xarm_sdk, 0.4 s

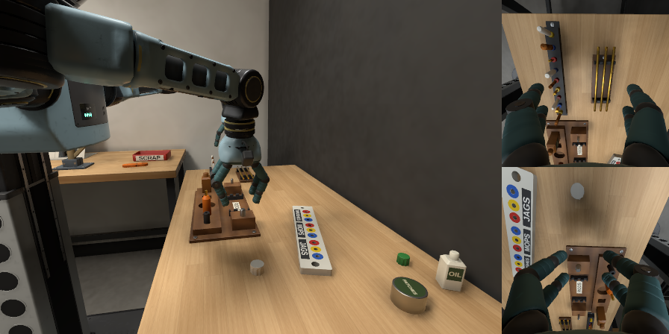R 487 -249 121, 0 15 -99, -100 -5 0, 49, tips 19 -33 131, 19 33 131, -19 33 131, -19 -33 131. L 522 303 152, 0 0 -100, 100 0 0, 112, tips 19 66 131, 19 -66 131, -19 -66 131, -19 66 131. Base. Camera 429 -747 309, 16 96 -25, 99 -17 -1
right.set_servo_cartesian([486.9, -249.4, 121.1, -179.8, 8.3, -86.9])
right.set_gripper_position(375)
right.move_thumb(19.0, -33.0, 131.4)
right.move_index(18.6, 32.6, 131.1)
right.move_middle(-18.6, 33.0, 131.0)
right.move_ring(-18.6, -33.0, 130.9)
left.set_servo_cartesian([522.2, 303.4, 152.4, -179.9, 0.0, 90.3])
left.set_gripper_position(850)
left.move_thumb(18.6, 66.1, 131.0)
left.move_index(18.6, -66.1, 131.0)
left.move_middle(-18.6, -66.1, 131.0)
left.move_ring(-18.6, 66.1, 131.0)
base.move(0.0, 0.0, 0.0)

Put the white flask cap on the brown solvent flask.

right.set_servo_cartesian([505.7, -331.5, 63.7, -179.9, 9.9, -86.8])
right.set_gripper_position(378)
right.move_thumb(19.0, -32.9, 131.5)
right.move_index(18.6, 33.5, 131.0)
right.move_middle(-18.6, 33.2, 131.0)
right.move_ring(-18.6, -33.9, 130.9)
left.set_servo_cartesian([522.2, 303.0, 152.4, -179.9, -0.1, 90.3])
